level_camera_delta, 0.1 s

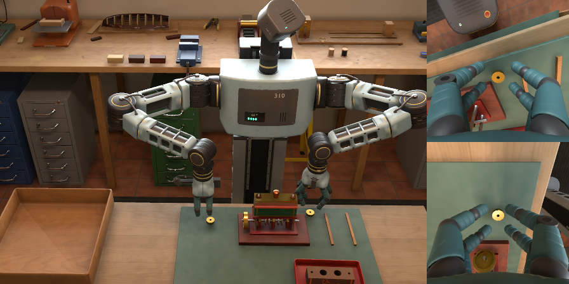R -32 1089 1147, 1 100 0, 1 0 100, 23, tips 19 -21 130, 19 18 129, -19 18 129, -19 -18 129. L 323 1106 1201, 1 100 0, 94 -1 -33, 37, tips 19 27 131, 19 -26 131, -19 -26 131, -19 26 131. Base. Camera 2026, 0 59 81, 100 0 0

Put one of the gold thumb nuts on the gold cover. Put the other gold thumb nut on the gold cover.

R500517500500500500514t500494501i500509502m500509502r500491502 L500500500500500500501t500500500i500500500m500500500r500500500 B500500500
